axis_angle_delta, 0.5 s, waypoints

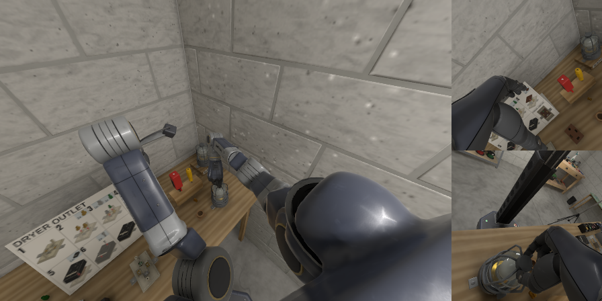R 505 -307 173, 0 0 -100, -83 55 0, 15, tips 14 26 124, 15 66 125, 6 45 63, -10 43 56, -22 41 51. L 494 -32 469, 0 0 -100, -100 0 0, 96, tips 15 12 123, 21 -106 124, 4 -106 125, -13 -107 122, -28 -104 102. Base. Camera 103 -52 835, 60 -44 -67, -59 -81 0

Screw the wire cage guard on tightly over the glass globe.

right position: 0.0 0.1 -0.3; rotation: 0.05 -0.04 -1.00 2.0; gripper: 0.0; thumb: 0.3 2.4 -0.8; index: 0.4 -2.3 -0.9; middle: 0.0 0.0 0.0; ring: 0.0 0.0 0.0; little: 0.1 -0.1 0.1
left position: 0.0 0.0 0.0
base: 0.0 0.0 0.0
